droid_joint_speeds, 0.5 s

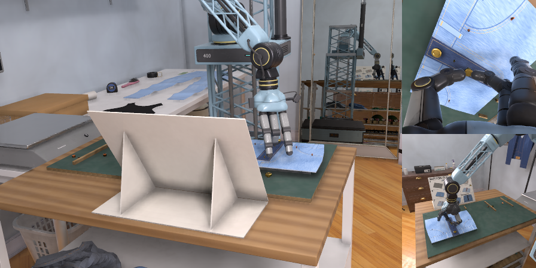R joints 1 59 45 105 -67 41 52, 630 363 57, 8 5 -100, 85 51 9, 11, tips 0 -19 158, 30 97 176, 0 15 161, -30 95 176. Torso joints 581. Base. Camera 1952 777 520, -86 -43 -29, -43 90 -7

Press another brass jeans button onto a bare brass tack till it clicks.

[-0.01, 0.01, -0.02, 0.00, -0.01, -0.02, 0.01, 1.00, 0.000, 0.000, 0.000, 0.000, 0.000, 0.000, 0.000, 0.000, 0.000, 0.000, 0.000, 0.000, 0.000, 0.000, 0.000, 0.000]
